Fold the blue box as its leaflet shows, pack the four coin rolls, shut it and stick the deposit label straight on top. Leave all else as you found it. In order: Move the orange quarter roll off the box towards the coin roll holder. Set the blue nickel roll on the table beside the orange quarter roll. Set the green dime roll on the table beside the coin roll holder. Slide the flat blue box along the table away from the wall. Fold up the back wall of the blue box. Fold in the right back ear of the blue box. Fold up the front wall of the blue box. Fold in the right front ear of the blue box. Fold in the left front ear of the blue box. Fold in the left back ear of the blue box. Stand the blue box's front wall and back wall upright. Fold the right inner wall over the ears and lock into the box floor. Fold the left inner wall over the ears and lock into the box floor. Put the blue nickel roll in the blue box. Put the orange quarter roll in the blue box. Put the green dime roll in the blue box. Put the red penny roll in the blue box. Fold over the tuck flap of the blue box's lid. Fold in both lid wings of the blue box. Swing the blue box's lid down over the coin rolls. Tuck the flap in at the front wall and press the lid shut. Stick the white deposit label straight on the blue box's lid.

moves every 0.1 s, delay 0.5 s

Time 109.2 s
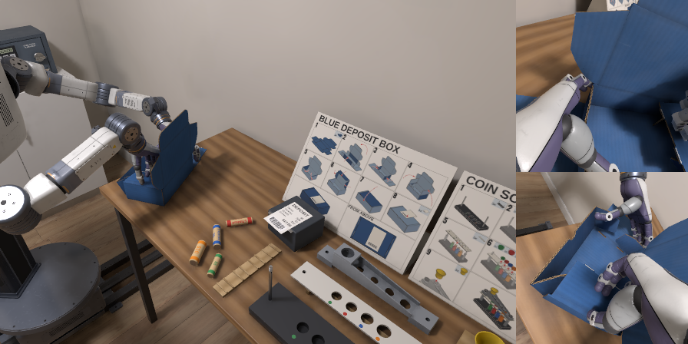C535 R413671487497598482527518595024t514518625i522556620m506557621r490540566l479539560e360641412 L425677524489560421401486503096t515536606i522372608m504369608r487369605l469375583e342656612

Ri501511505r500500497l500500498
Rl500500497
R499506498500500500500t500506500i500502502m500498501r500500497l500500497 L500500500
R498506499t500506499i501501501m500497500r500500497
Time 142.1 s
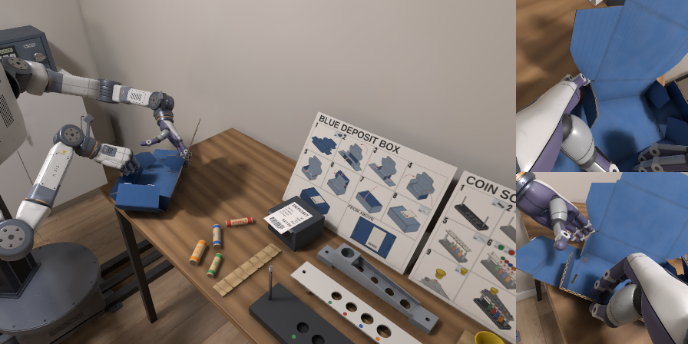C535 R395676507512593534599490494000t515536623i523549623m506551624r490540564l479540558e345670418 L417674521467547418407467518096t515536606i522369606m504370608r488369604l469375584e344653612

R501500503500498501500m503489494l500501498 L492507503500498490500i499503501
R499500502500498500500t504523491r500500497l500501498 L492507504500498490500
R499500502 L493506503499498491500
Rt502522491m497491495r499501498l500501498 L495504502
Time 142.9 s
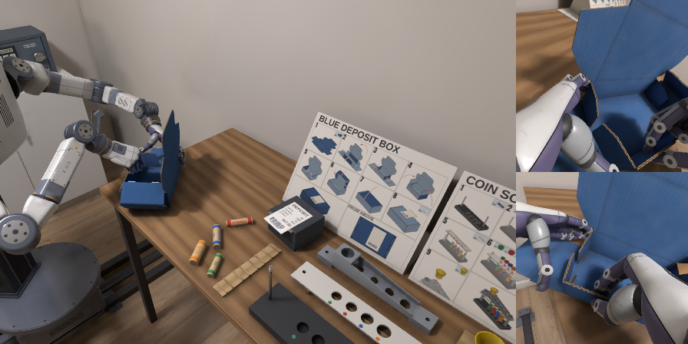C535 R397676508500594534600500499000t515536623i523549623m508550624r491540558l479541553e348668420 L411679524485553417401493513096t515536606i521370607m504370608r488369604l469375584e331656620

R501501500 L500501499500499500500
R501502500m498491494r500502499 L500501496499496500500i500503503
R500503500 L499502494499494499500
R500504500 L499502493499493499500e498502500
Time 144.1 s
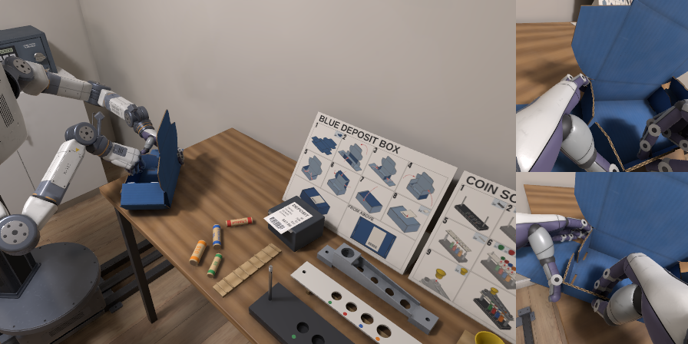C535 R397678508500594534600500499000t515536623i523548623m508550623r490543556l478542551e347668420 L412680521500552414400498499096t515536606i521370607m504370608r488370605l469376585e328660620

L502500499500499500500t502493504i499504502r500502501l501502502
Rt504520492i497489495m499489494 Lt502499501i499502501m500500501
Lt502502499i499501501m500499500
Rt503515494i497492496m498492495 L501500499t502503499i500499500
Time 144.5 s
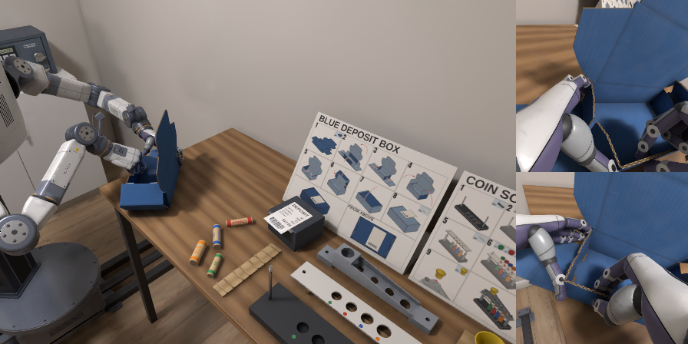C535 R398678508501594534600500499000t515538622i524550624m506551624r490543556l478542551e347668420 L412680521501552414400498497096t513527612i521376611m504376611r488375610l471379589e328661619

Rt500506498i498498499m498497498 Lm500498499
R500500502t499500499i499502500m499501500 Lt502499501i500501501m500500501r500501501l500501501
Rt500498499i501504500m501504500
R501499500t500496499i501506500m500506500 Lt502497502
R500497499500499500500t501491501i501513501m500514501r500498504l501498503 Li500503502r500501501l500501501
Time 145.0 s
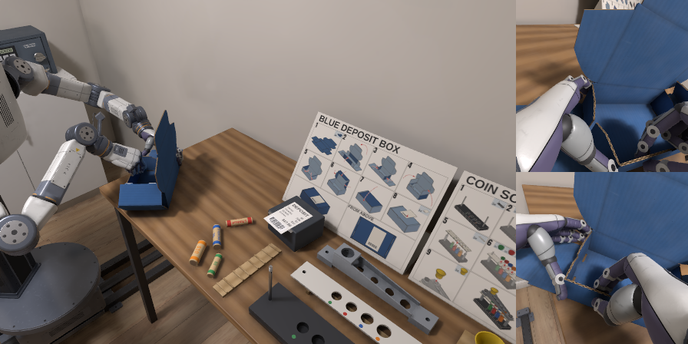C535 R398678508500594534600500499000t516537623i525549624m508550624r490543556l478542551e347668420 L412680520501552414400498497096t513529612i521376611m504375611r488377611l471381591e328661619

R501492498t501490502l500499502
R500483497500498500500t502478502i500520502m500520502r500498507l500499504 Lt500500501r500501501
R500475495500497500500t502471500i499523501m500521501l500499502 Lt500501500i500501501
R500471490500495499500t502472498r500500503l501497504
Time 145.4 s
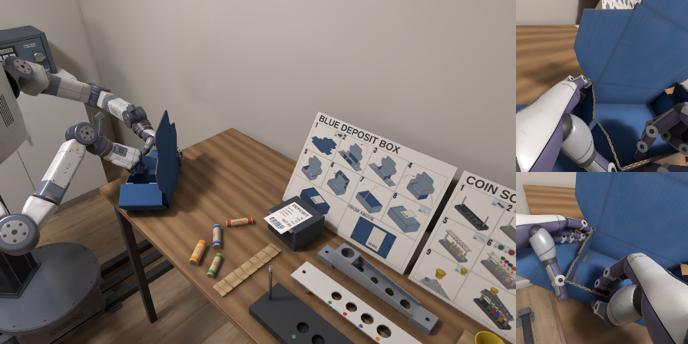C535 R398678508500594534600500499003t514535622i524552623m507553623r490543556l478542551e348668420 L412680520502552414400498497096t514530611i521374610m504374612r488378612l471382591e328661619

R499470484499491497500t502480497r500500502l501498503 Lt500504497i500498499m500499500r500494495l499495495
R500475476498485494500t500495499r500500502l501499504
R501481469497479491500t500505501l500500502 Li501498498
R502487464496475490500t499511502r500500502
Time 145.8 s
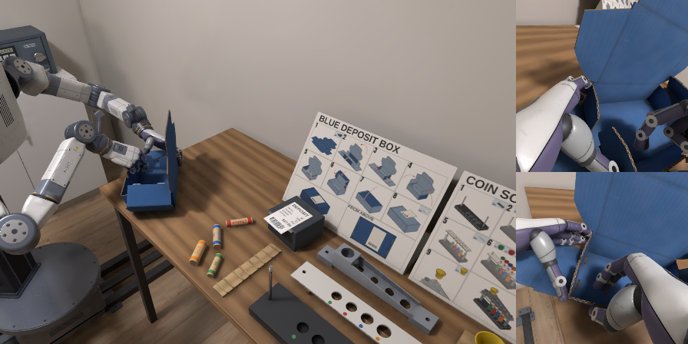C535 R398672507499594534600500502048t515512625i524574626m507575626r490541562l478541555e350665419 L412680520502552414400498496096t515529613i521376612m504375612r488379613l471383592e328661619

R502490461495473489500t499513501l500500501
R502490460495472488500
R501490460496471488500
R502490460496472488500 Li500500501
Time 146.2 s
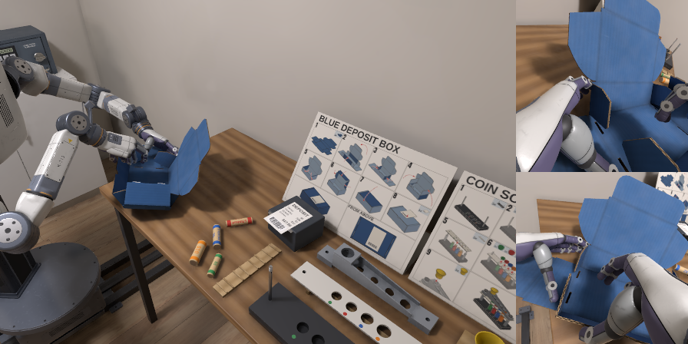C535 R398662500500595532598494517074t516495623i524584625m507584625r490541564l479539558e349659409 L412680520502552414400498496096t515532611i521375611m504374612r488374609l470379588e328661619

R503492460497472488500
R503496459500474488500
R504500457505476488500
R506506456511480488500
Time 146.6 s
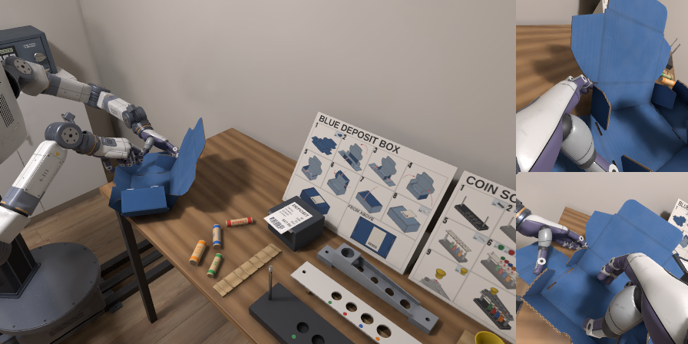C535 R399658484504596526582482554061t515508624i524584625m507584625r490541566l479539560e339653391 L412680520502552414400498496096t515533610i521374610m504374612r488373608l470378587e328661619

R508511456517483488500
R510516461522486489500 Li500501500
R511520468526487489500
R511523484527488491500
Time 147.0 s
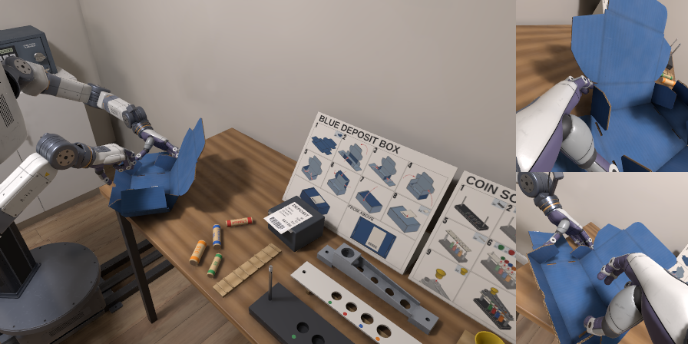C535 R400655467511596527553471580060t515509624i524584625m507584625r490541566l479539560e328649380 L412680520502552414400498496096t515533610i521374611m504374612r488373608l470378587e328661619

R511525499528489492500
R511526513529490493500
R510524519527491494500
R506516515517494496500
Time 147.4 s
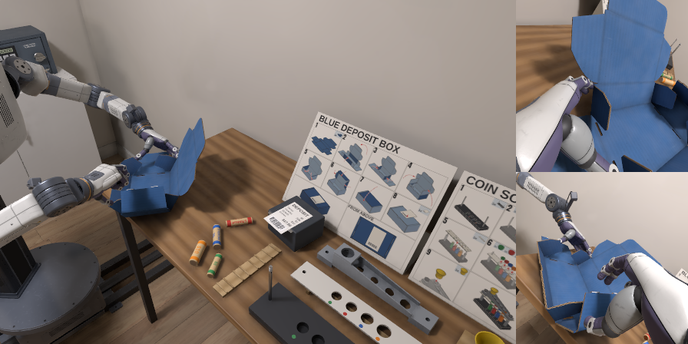C535 R404659451517583554528444578060t515509624i524584625m507584625r490541566l479539560e319659381 L412680520502552414400498496096t515533610i521375611m504374612r488373608l470378587e328661619

R503506508 Li501499499
hold
hold
hold
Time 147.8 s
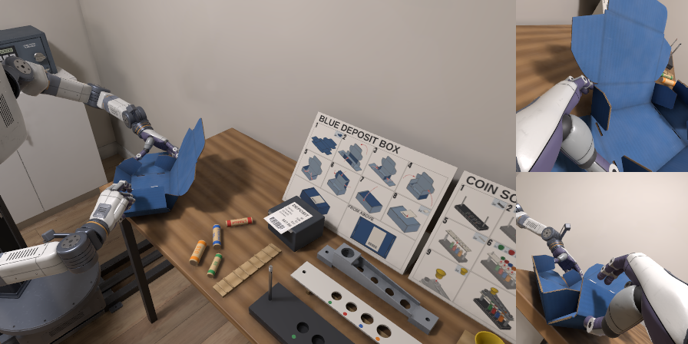C535 R408668452514552584510415551060t515509624i524584625m507584625r490541566l479539560e324674398 L412680520502552414400498496096t515533610i521375611m504374612r488373608l470378587e328661619

R500489491498500500500 L502496500499499508500t500500499i500499500m500499499r500499499l500499499
R499479483496500501500t500506500i500494500m500494500 L503491499499497516500
R497474484490501502500t500512500i500488500m500488500 L504487498499497519500
R495477492482502503500t500512500i500488500m500488500e497476471 L504488498500497520500
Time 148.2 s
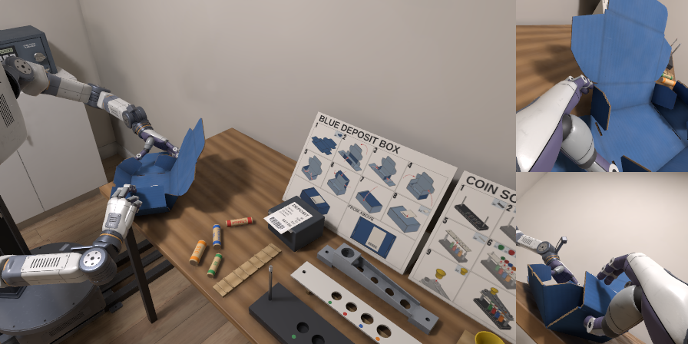C535 R410670455512543589506410543060t515509624i524584625m507584625r490541566l479539560e325675401 L412680520502552414400498496096t515533610i521374610m504374612r488373608l470378587e328661619

R494479499476502504500t500511500i500488500m500489500e497470468 L504490498501496519500i500501500
R493481502473503505500t500508500i500495500m500495500e500466470 L505491496502494519500
R492482504474504506500t500502500i500496500m500496500e501467474 L505492495503493519500
R491485507476506506500t500502500e502469479 L506493494504493518500
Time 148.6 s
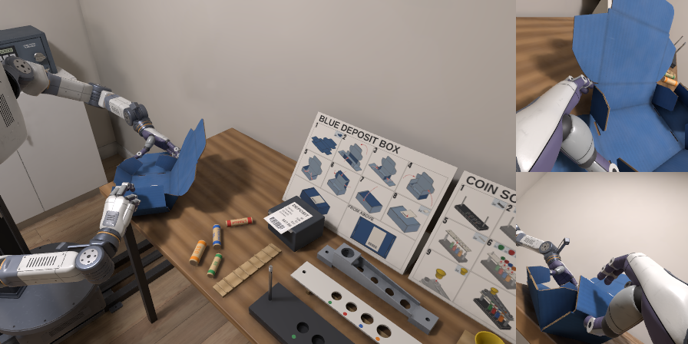C535 R409665451512547588507412546055t515511624i524581625m507581625r490541566l479539560e325672396 L413677520497550414402483494096t515533609i521373610m504373611r488372607l470377587e332659618

R489490512481508507500i500498500e499476484 L506494493505493517500
R487494518485511507500t500510498i500494499m499495498r500500498l500501498e497480487 L507494492505492517500
R485500524490515508500t500503499i500498499m499498499r500499500l500501500 L507494492505492518500
R483504529495520508500t500509498i499495499m499495498r500500498l500501498 L507495492505493517500
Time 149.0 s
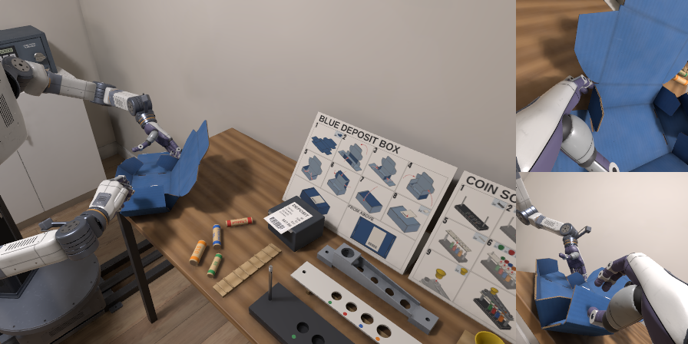C535 R407658449511574566514433573030t515524624i524569625m507569625r490541566l479539560e325658384 L414673519489549414411457487096t515533609i521374610m504373611r488372607l470377586e340656614

R480509534500524508500t500496501i500503500m500503501r500500501l500500501 L505496495504495511500
R478512538503525508500i500503501
R477513541505526508500
R476514542506527508500
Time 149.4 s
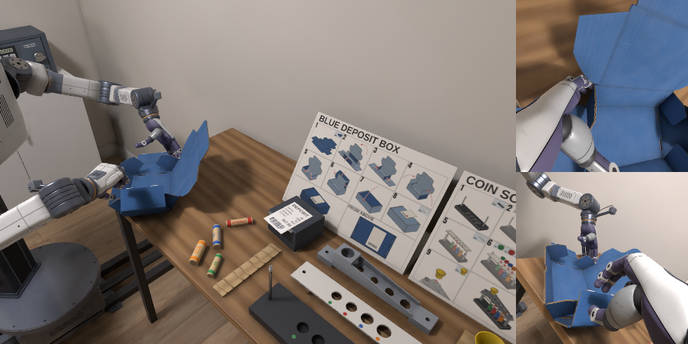C535 R401655456510590541533458584020t515530623i524564625m506565624r490541565l479539559e324650378 L417671516485552416429435473096t515533609i521374610m504373611r488372607l470377586e349652607

R477514542506528508500e506537525
R479514541506528507500
R480513540505528507500
R481512538505526507500
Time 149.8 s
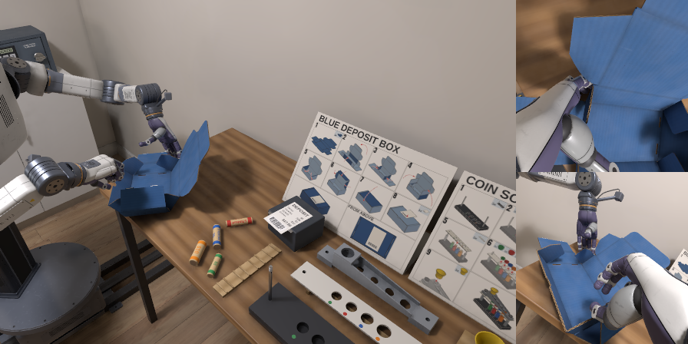C535 R393660470513591539564462567025t515527624i523567625m506567625r490540566l478539559e320650376 L418670514484553417437430468096t515533609i521374610m504373611r488372607l470377586e353650603

R487507524503517505500
R495502509501507502500
hold
R501501499
